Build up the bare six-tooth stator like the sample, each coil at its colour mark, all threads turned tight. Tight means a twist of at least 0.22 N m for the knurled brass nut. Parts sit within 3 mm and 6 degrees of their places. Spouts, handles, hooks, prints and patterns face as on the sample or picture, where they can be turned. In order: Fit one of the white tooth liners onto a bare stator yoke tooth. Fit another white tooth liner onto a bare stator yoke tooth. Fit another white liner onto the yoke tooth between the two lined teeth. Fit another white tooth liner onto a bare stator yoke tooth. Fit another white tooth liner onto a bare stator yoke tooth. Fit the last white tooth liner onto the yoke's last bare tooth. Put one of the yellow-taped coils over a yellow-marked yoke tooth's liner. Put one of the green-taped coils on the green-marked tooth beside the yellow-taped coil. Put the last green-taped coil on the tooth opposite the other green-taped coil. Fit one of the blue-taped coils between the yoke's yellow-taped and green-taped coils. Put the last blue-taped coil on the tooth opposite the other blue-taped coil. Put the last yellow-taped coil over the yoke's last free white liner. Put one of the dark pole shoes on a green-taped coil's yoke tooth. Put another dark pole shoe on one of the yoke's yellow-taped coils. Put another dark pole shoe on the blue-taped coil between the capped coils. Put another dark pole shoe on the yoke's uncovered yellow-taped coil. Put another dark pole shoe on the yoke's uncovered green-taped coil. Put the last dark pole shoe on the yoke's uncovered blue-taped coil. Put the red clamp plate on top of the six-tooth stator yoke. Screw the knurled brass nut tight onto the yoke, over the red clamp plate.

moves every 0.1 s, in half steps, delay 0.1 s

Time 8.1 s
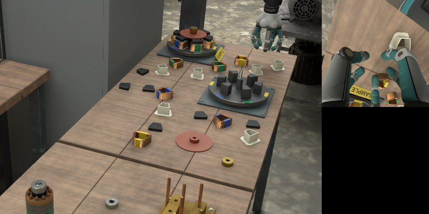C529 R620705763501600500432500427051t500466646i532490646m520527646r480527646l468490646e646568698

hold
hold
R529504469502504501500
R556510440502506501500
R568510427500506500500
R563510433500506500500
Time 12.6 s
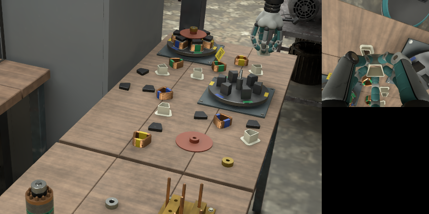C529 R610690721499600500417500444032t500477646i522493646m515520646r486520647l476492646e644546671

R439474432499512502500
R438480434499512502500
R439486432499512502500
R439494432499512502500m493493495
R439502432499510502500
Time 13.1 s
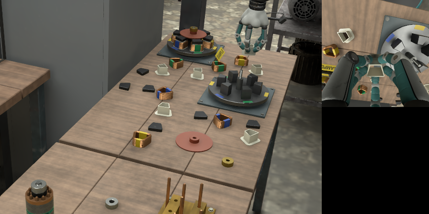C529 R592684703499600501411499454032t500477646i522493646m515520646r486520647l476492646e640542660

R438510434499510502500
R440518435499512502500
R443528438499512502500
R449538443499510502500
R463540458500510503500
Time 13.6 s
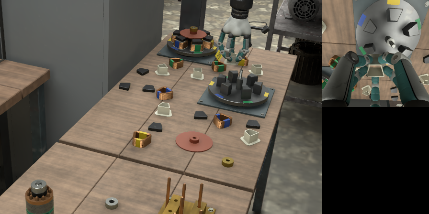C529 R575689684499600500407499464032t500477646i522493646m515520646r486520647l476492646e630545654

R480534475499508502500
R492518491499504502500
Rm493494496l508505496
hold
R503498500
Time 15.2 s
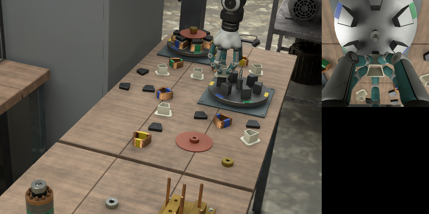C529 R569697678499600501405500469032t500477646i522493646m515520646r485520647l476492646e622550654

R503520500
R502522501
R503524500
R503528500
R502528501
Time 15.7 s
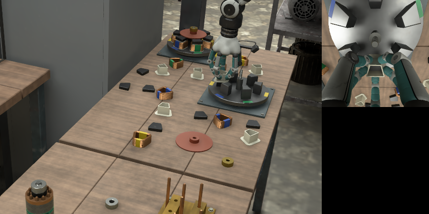C529 R569703678500600501405500469032t500477646i522493646m515520646r485520647l476492646e618553655

R502524501
R503516500
R502512501
Rt500505498i493503497r507490495
hold
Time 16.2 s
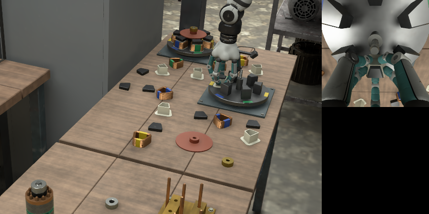C529 R569708678500600501405500469032t500477646i522493646m515520646r486520647l476492646e615556657

hold
R503500500t500503499i496501498m496497498r504495497l504503498
R503498500t500501500i499500500m500499500r500499500l501500500
Rt500499500i501500500m500501500r500501500l499500500
Ri501500500m500501500
Rt500499500m500501500r500501500l499500500
R502496501t500499500i501500500m501501500r499501500l499500500
R502478501t500495500i505498500m503504500r497504500l495499500
R502458501t500491500i508497500m505507500r495506500l492498500
R503444500m504506500r496505500l494498500
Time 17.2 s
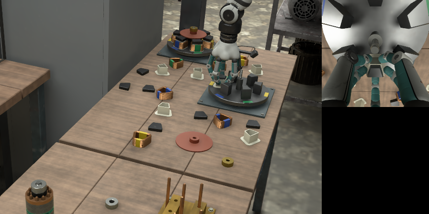C529 R569706678500600501405500469038t500474647i525492646m517523646r484523647l473491647e616555656

R502440501i505498500m502503500
R494444508
R480452517500498500500
R458468530
R438482542
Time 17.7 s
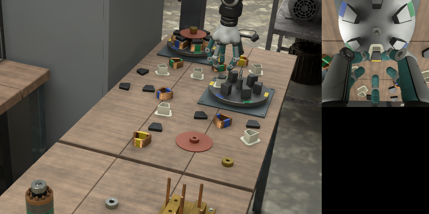C529 R567691680499600501405500469052t500466647i532489646m520528646r480528647l468489647e624548653

R427498548
R425508551498498499500
R425516554
R425522554
R425530551
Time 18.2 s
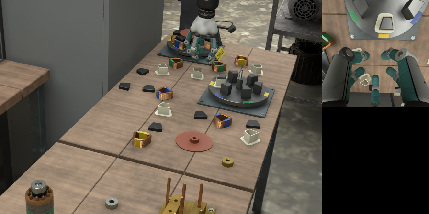C529 R547691693501600500405501468052t500466647i532489646m520528646r480528647l468489647e614559660

R423534550
R422536552500498503500
R423536553
R429534550
R435530545
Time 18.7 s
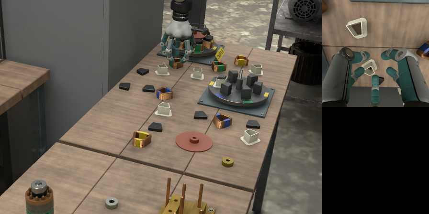C529 R525701707500600500406500467052t500466647i532489646m520528646r480528647l468489647e600582668

R453524534
R472518521502498501500
R487508510
hold
hold
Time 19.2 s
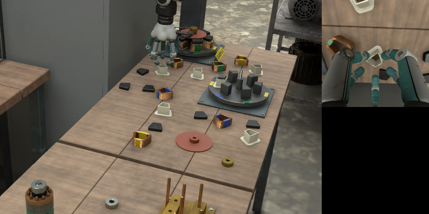C529 R513708715500600500406501466052t500466647i532489646m520528646r480528647l467489647e595602672

hold
hold
R501510498
R501524498
R501530498
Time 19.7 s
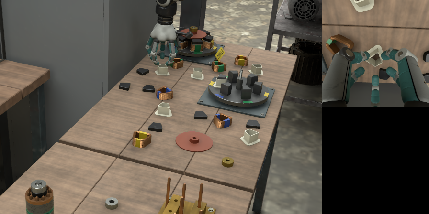C529 R513709715500600501406500466052t500466647i532489646m520528646r480528647l467489647e595602672

R502528501t500502500i499500500m499499500r502498499l502501500
R502522501499500502500t500501500i500501500m499500500r501498499l501501500
R503514500t500504499i495502499m496496499r504494498l506502498
R503504500t500501500i500500501m499499500r501499500l502500500
R503500500i500499500l501500500
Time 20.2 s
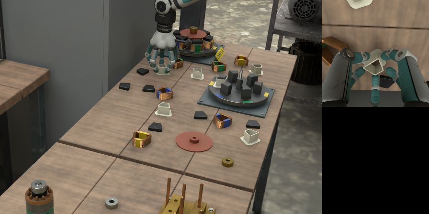C529 R513716715500600500406500466048t500468646i531490646m519527646r481525646l469490646e594608672

Rt500503499i496501499m498496499r502497499l504501499
Rt500501500i499501500m500499500r500500501l501500500
Rt500504500i496502500m498497500r502497500l503501500
Rt500503501i497501501m498497501r502497501l503501501
Rt500504500i496501500
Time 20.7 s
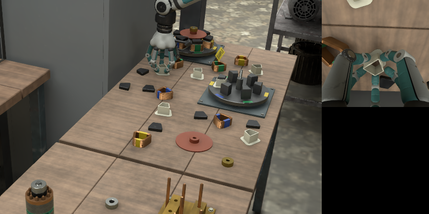C529 R513716715500600500406500466041t500472646i528491646m517524646r483523646l473491646e594608672

Rt500504500i496501500m497497500r503496500l504502500
Rt500505500i498501500m497496500r503496500l502501500
Rt500502500i500499500m497496500r503496500l500500499
Ri497500499m499499499r501498499l503500499
Rt500504498i492502497m497495497r504494497l508502497
Rt500508496i489504495m495493495r506492494l511503495
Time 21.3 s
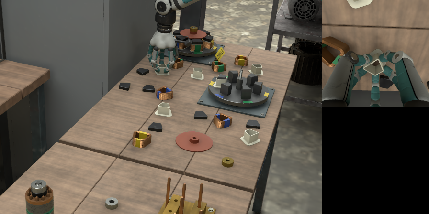C529 R513716715500600500406500466033t500475647i526491647m514520647r486519647l475492647e594608672

R503496500r506492495l510503496
R503480500t500507497
R504462498i491502496
R512452495500498500500r505493496
R528450489500494500500
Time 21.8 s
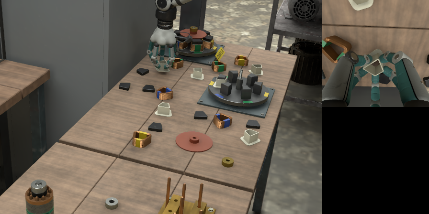C529 R513711715500600500406500466031t500476647i525493646m514519646r487519646l477493646e595604672

R552446482500492500500
R573446473500490497500
R584446469500490497500
R588450467500490500500
R592454466500488500500
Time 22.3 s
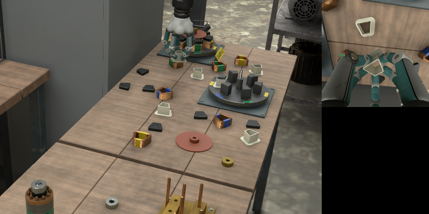C529 R530697709500600500409500458031t500476647i525493646m514519646r487519646l477493646e603579669

R592456466500488497500i491501496l509501497
R591460467500490497500
R591466467498490499500
R591474467498490499500
R591480467500490497500
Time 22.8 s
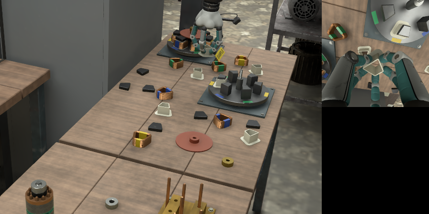C529 R555687699500600501414500448031t500475647i524492646m514519646r487519646l477493647e619556662

R591488467500488497500
R592496466500488497500
R591506467500490500500
R588516467500490500500
R585528468500490497500
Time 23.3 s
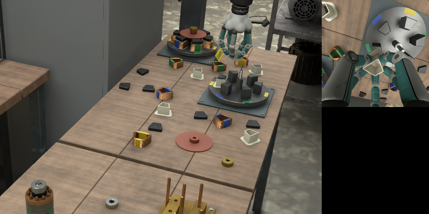C529 R580686690500600501420501440031t500475647i524492646m514519646r487519646l477493647e633544656

R578538470500490497500
R558540478500490500500
R536536489500492500500i491501497m496495498r504493497l509501496
R518522494
hold
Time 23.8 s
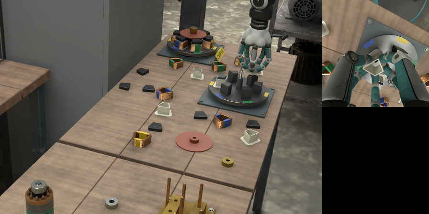C529 R596696684501600501426501433031t500475647i525492646m514519646r486519646l477493647e635543656

R503500500
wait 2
R502500501
R502504501500502500500
R502510501
R502516501
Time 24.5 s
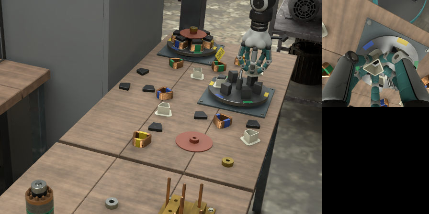C529 R596697684501600501425502434031t500475647i525492647m514519646r486519646l477493646e634544657

R503520500
R503522500t500508496i490500496
R503524500
R503528500
R502528501
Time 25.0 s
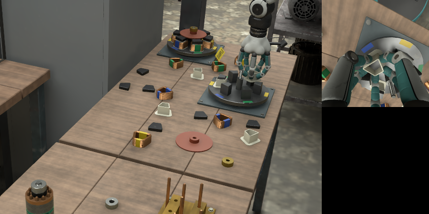C529 R596703684501600501425502434031t500476646i524492646m514519646r486519646l477493646e630547660

R502524501
R503518500
R503512500
hold
R503502500
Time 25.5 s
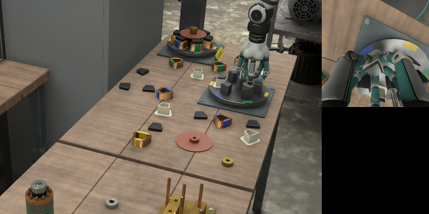C529 R596708684501600501425502434031t500476646i524492646m514519646r486519646l477493646e626550662

hold
hold
R503500500499500502500t500504498i495500498m498497498r502497498l505500498
R503498500t500501500i499500500m500499500r500499500l501500500
Rt500499500i501500500m500501500r500501500l499500500
Rm500501500r500501500
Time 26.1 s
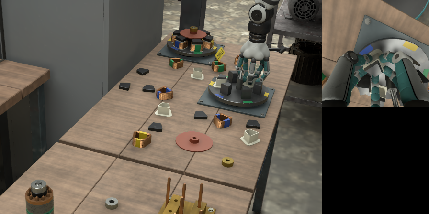C529 R596708684500600501425501434034t500474647i526492647m515520646r486520647l475493647e626550662

Rt500499500i501499500m501501500r499501500l499500500
R503496500i501499500m501501500l499499500
R503476500t500495500i505498500m503504500r497504500l495498500
R503454500t500492500i507497500m505506500r495507500l493497500
R503440500t500494500i505498500m504506500
R503438503
R505446512500502500500
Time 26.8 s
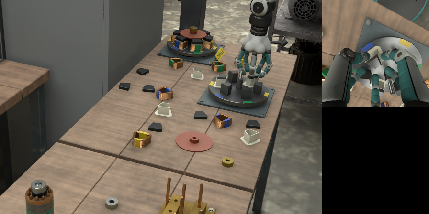C529 R596699684500600501425501434048t500467647i532490647m519525646r481525647l469490647e633545658

R509460529500506500500
R517480554500508500500
R524498576500510500500
R528516590500510500500
R530528597500510500500
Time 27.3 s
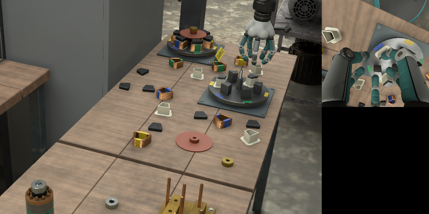C529 R599691695500600501421500439051t500467647i532489647m520527646r480527647l468490647e640542659

R530538597500510500500
R530542594500510500500
R530544591500510500500
R526542583502510501500
R520538559503508500500
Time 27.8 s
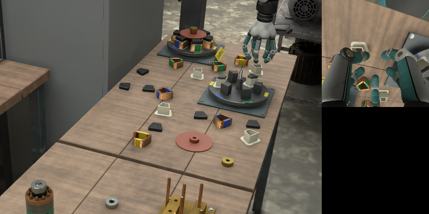C529 R607701721500600499416499446051t500467647i532489647m520527646r480527647l468490647e638552678

R513528534501506498500
R507514514
R503502503
hold
hold
